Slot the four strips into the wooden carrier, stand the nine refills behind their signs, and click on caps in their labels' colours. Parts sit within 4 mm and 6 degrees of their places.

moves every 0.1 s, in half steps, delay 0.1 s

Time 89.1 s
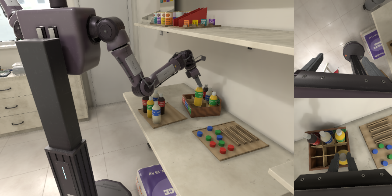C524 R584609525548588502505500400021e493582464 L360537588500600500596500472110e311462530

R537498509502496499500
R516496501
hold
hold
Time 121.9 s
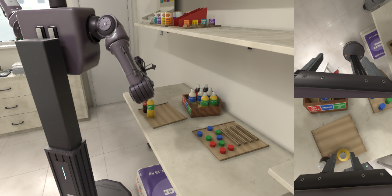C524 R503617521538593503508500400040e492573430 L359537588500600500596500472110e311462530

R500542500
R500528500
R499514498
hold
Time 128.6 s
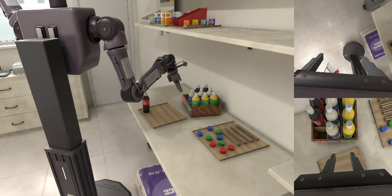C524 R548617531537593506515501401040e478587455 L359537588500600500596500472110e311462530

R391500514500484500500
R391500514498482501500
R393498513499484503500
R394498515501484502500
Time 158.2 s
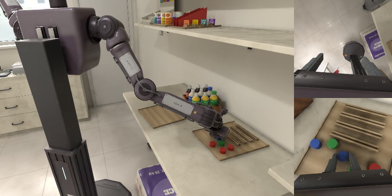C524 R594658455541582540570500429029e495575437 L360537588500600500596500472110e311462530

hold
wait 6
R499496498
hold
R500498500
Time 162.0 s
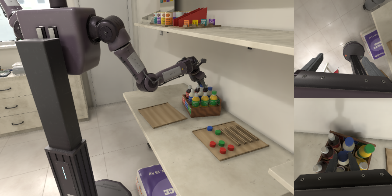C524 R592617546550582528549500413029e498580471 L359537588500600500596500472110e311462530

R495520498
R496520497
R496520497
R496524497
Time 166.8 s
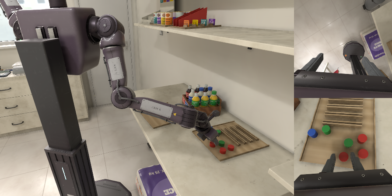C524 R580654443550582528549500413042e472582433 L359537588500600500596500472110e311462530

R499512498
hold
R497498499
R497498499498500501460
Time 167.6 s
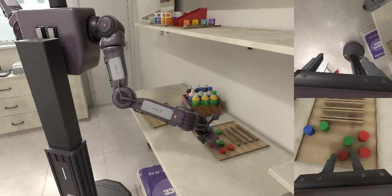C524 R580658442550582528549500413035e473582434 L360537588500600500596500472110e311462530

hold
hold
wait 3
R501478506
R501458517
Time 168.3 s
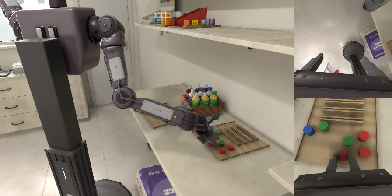C524 R580657442549582528549500413029e473582434 L360537588500600500596500472110e311462530

R506452535e492508515
R510452557502498499500
R514452577
R518454589500498500500
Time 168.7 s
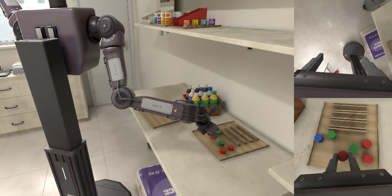C524 R582648450550582528550500413029e471583436 L359537588500600500596500472110e311462530

R520454593
R519454595502498499500
R518454593
R518454593500498500500
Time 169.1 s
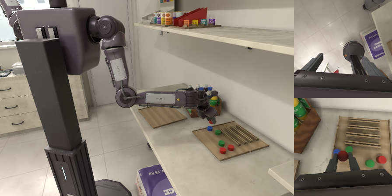C524 R586638471549582529551500414029e474585443 L360537588500600500596500472110e311462530

R518454593500496500500
R518454593
R518454593
R518454593500498500500
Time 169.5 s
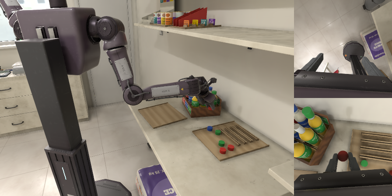C524 R591628492549582530552500415029e481585451 L360537588500600500596500472110e311462530

R516456594
R519458595502498499500
R519464597
R518472598500498500500
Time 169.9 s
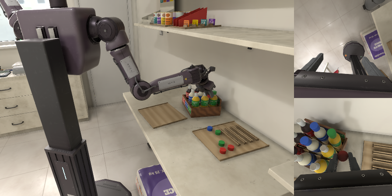C524 R595619514548582531553500415029e490583460 L360537588500600500596500472110e311462530

R517482601499496498500
R518490602
R518496604502498499500
R518498602
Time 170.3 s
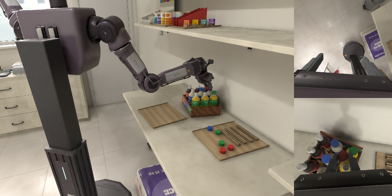C524 R600615537548582531555499416029e501578469 L360537588500600500596500472110e311462530

R517500596500498500500
R515502588500496500500
R511504566
R504504542
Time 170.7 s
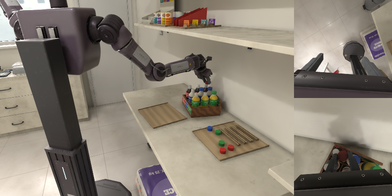C524 R605616559547582531556500417029e509568483 L360537588500600500596500472110e311462530

R500502520
R497498504
hold
hold
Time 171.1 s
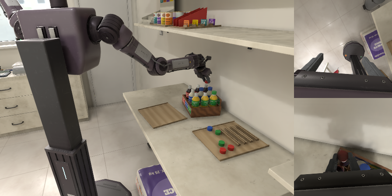C524 R606617565547582532556500417029e511564488 L360537588500600500596500472110e310462530

hold
hold
R496498500
R495496498
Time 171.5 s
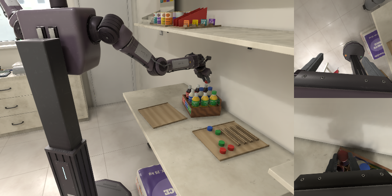C524 R606617564547582532556500417029e511565488 L360537588500600500596500472110e311462530

hold
hold
hold
hold
R494504496
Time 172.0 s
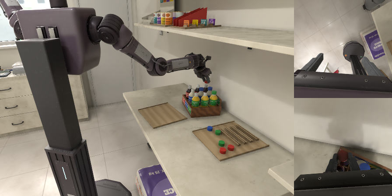C524 R606617564547582532556500417029e511565488 L360537588500600500596500472110e311462530

R493512494
R494516496
R496518497
R496522497
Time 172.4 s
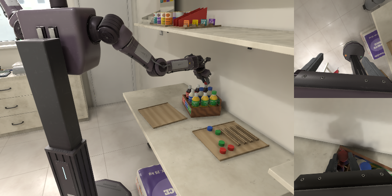C524 R605620564547582532557500418029e511565488 L360537588500600500596500472110e311462530

R496524497
R497526499
R494532496
R494534496
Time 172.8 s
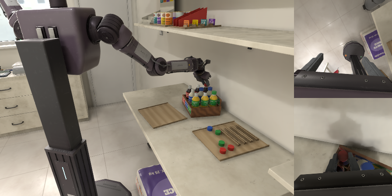C524 R605623564548581533556500417029e511565489 L359537588500600500596500472110e311462530

hold
hold
hold
R496518495495498504510
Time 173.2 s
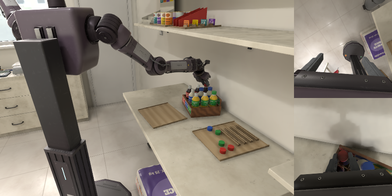C524 R605623564549580533556500417029e511564489 L358538588500600500596500472110e311462530

R496506495495498504513
R496502497
R496502495499500503500
hold
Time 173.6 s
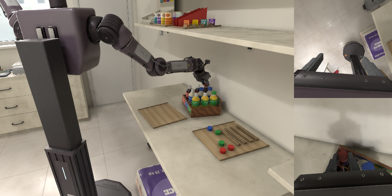C524 R605623564548582532557499418031e510566488 L360537588500600500596500472110e311462530

hold
hold
R496492497
R497478495
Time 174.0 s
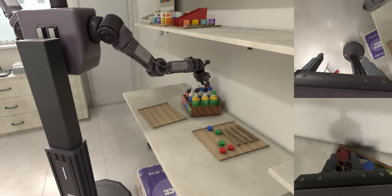C524 R605624564548582532557500418042e510566488 L360537588500600500596500472110e311462530

R497460488500502500500
R493460472500506500500
R494468454500510500500
R490482427501516502500
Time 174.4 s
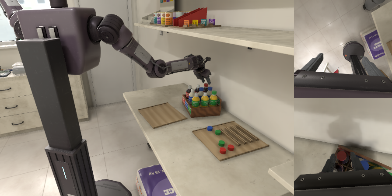C524 R605618561548582531555500416042e509568485 L360537588500600500596500472110e311462530

R489492406501522502500
R488500395500524500500
R489502392500524500500
R489506392500524500500
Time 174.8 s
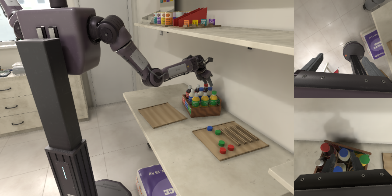C524 R603615542552582524542500409042e503576473 L360537588500600500596500472110e311462530

R489508392500526500500
R489514392500526500500
R488522395499524498500
R487532398499524498500
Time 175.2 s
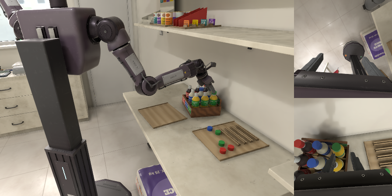C524 R600618519556582514524501403042e495581461 L360537588500600500596500472110e311462530

R488538400500522500500
R489540401498522501500
R489542401498522501500
R489542401500522500500
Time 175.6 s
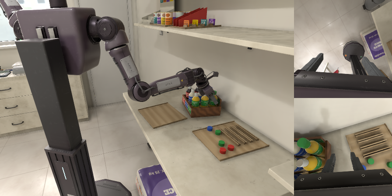C524 R598626496557582504506500400042e487584451 L359537588500600500596500472110e311462530

R489542401500522500500
R489540401500524500500
R486542400500524500500e479496470
R487542402499522498500
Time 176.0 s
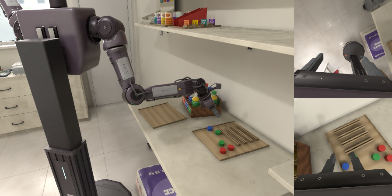C524 R595635475557582494489500401042e480584444 L360537588500600500596500472110e311462530

R487542402500522500500
R489538406500522500500
R489534417500518500500
R490526436500514500500
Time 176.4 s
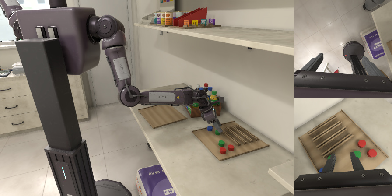C524 R593645453555582484472500404042e476584440 L359537588500600500596500472110e311462530

R493516457500510500500
R497506479
R499500494
hold
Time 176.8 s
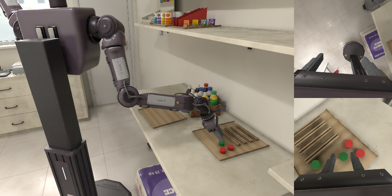C524 R592649443554582480465500406042e475584439 L360537588500600500596500472110e311462530

hold
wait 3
R502498499
hold
hold
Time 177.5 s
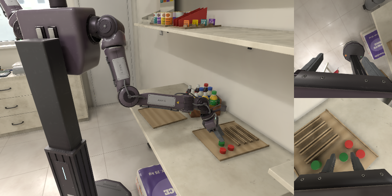C524 R592649443554582480465500406042e476584439 L359537588500600500596500472110e311462530

hold
R496522497
R496544497
R499540498
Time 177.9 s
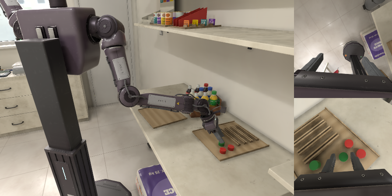C524 R592653443554582480465500406042e476584439 L359537588500600500596500472110e311462530

R499526498
R499512498
hold
hold
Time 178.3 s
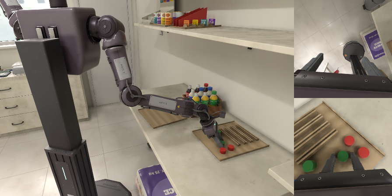C524 R592658443554582480465500406042e478584441 L360537588500600500596500472110e311462530

R497498499500500500460
R497498499500502500460
R497498499500500500460
hold
R498498496500500500470
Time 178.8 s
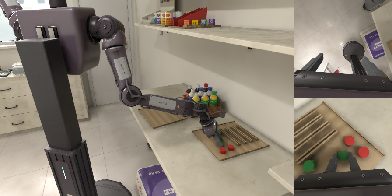C524 R592658443554582480465500406029e478584441 L360537588500600500596500472110e311462530

hold
hold
hold
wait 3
R498478510
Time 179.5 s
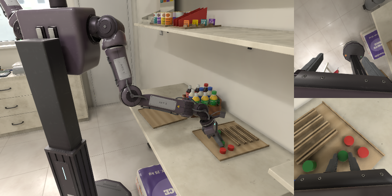C524 R592658443553582480465500406028e478584440 L360537588500600500596500472110e311462530

R500458522499496498500
R498450547500492500500
R498448572500490500500e500500500
R500448589500486500500e508500503
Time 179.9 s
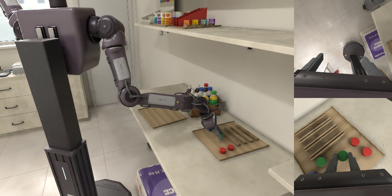C524 R592649451555582482469500405028e476584440 L360537588500600500596500472110e311462530

R500450598500486500500
R500450602500486500500
R500450602500484500500
R499450600502484499500
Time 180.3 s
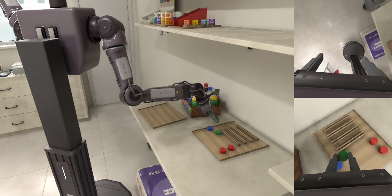C524 R593637476556582488481499402028e480584443 L360537588500600500596500472110e311462530

R501450599502484499500
R501450599500484500500
R499450600500484500500
R499450600500486500500
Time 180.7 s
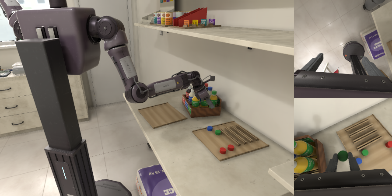C524 R593627496558582495491500400028e485584447 L359537588500600500596500472110e311462530

R499454600500486500500
R499462600501484502500
R498472594503484501500
R498482572502488499500
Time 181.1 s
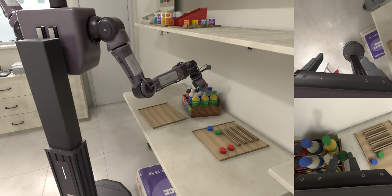C524 R593619519557582501503500400028e493582457 L360537588500600500596500472110e311462530

R497492546500492500500
R499496521
R498498505
hold
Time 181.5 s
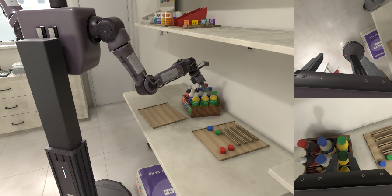C524 R593617528557582504508499400028e497580463 L360537588500600500596500472110e311462530

hold
hold
hold
R497504499
R498512501
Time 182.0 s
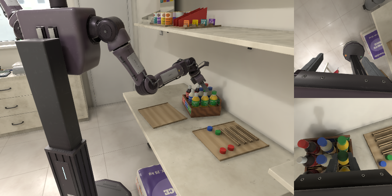C524 R593617528557582504508500400028e497580463 L360537588500600500596500472110e311462530

R498518501
R497520499e505496496
R497522499
R498524496
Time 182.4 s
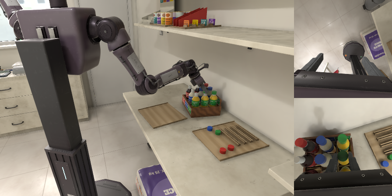C524 R593621528557582504508500400028e497580462 L359537588500600500596500472110e311462530

R499528498
R496536497500500500500
R496538497
hold
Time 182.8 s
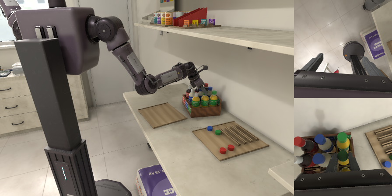C524 R593623528559580505507501400028e497580462 L358537588500600500596500472110e311462530

hold
hold
R498520496497500508510
R498506496499498507513
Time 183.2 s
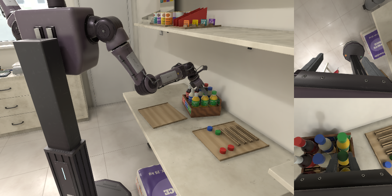C524 R593623528560580504507500400028e498580462 L358538588500600500596500472110e311462530

R501504497
R501498497501500502500
hold
R495488494
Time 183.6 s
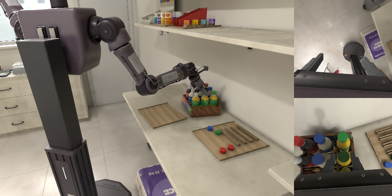C524 R594625529558582504508500400041e497580462 L360537589500600500596500472110e311462530

R495472494
R497456493
R497454484
R495462467
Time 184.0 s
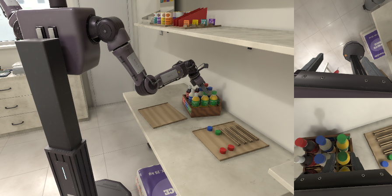C524 R593619527558582505508500400041e497580462 L359537588500600500596500472110e311462530

R493480439500502500500
R493498415500504500500
R495518401
R500530398500502500500
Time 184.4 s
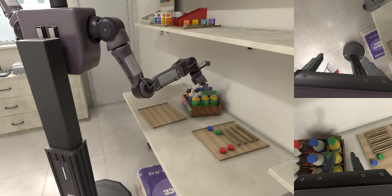C524 R592615515557582504507500400041e491583456 L360537588500600500596500472110e311462530

R504538401500504500500
R507542402
R509544403500502500500
R511544402500504500500e479502479
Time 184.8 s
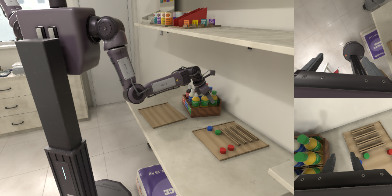C524 R593623493557582503505500400041e481585450 L359537588500600500596500472110e311462530

R511542402
R513542401500502500500
R513542401500504500500
R514542403
